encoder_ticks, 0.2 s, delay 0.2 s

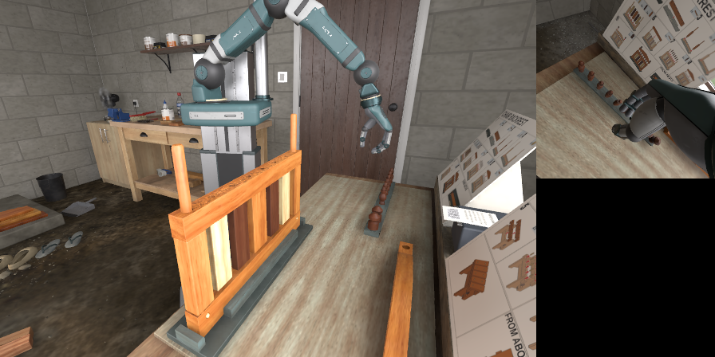R joints -83 47 87 30 6, 116 584 987, -11 -35 -93, 20 91 -37, 27, tips 15 26 124, 21 68 125, 4 68 125. Torso joints 756. Base. Camera 1042 437 1199, -92 -21 -34, -21 98 -2
1107,2585,3040,2390,2118,27,15,26,124,21,68,125,4,68,125,756,0,0,2048

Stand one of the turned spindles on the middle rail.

1155,2679,3073,2035,2052,27,16,26,124,21,68,125,4,67,124,756,0,0,2048
